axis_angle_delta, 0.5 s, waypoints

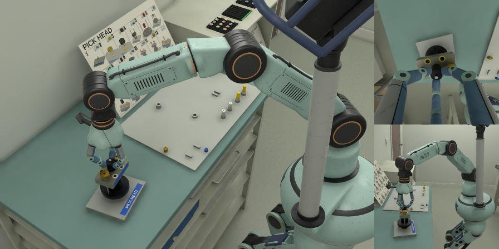R 369 503 175, 1 1 -100, -34 -94 -1, 22, tips 0 -20 146, 16 10 146, -17 9 147. Base. Camera -285 889 1041, 49 -52 -70, -72 -69 1

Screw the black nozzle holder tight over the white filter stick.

position: 0.0 0.0 0.2; rotation: -0.01 -0.01 1.00 51.3; gripper: 2.9; thumb: 0.0 -0.2 0.0; index: 0.3 0.1 0.0; middle: -0.2 0.2 0.0
base: 0.0 -0.1 0.0
